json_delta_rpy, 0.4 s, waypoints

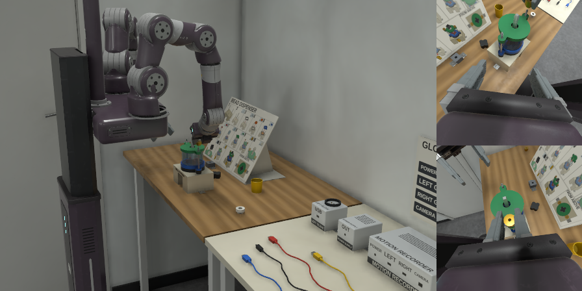R 316 21 204, 7 78 -62, 100 -9 0, 24. L 238 216 185, 39 -66 -64, -86 -50 0, 94. Base. Camera -436 -1794 803, 40 87 -30, 91 -42 0

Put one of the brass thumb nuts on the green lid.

{"right": {"position": {"x": -0.6, "y": 1.4, "z": -5.7}, "rotation": {"roll": -0.3, "pitch": -0.4, "yaw": 0.5}, "grip": 0.15}, "left": {"position": {"x": 0.1, "y": 0.0, "z": 0.0}}, "base": {"forward": -0.1, "left": 0.0, "turn_left": 0.0}}
